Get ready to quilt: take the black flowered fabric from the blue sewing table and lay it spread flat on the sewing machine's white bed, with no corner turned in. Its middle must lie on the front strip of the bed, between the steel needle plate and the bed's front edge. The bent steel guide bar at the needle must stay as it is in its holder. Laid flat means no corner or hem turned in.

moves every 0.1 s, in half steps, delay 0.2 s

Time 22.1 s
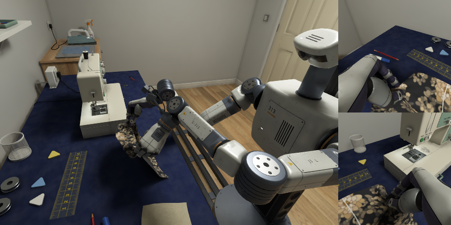C534 R465620414466583456421500562000t516537626i517552626m506544567r490541560l479540554e540649446 L480620371447583516530500595001t516471624i518454624m506456564r490458558l479459553e559589319

R519486499i501488496 L519486499
R517488498t499510497i500490497 L517488498500498498500
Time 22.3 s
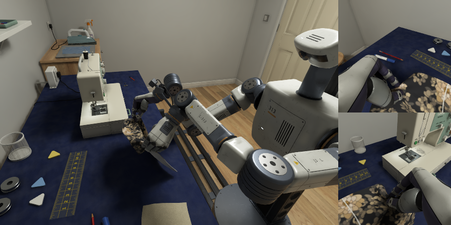C534 R469617414466584457421500562000t516538626i518553626m506545566r490542559l478541553e539648446 L484617371448584516530501595001t516471624i518454624m506456564r490458557l479459553e559587318

R516478496500498502500i500491497m500499501r500500501l500499501e502500459 L518486501
R514470495499500504500t500510497m500499502r500499502e522504375 L520486501
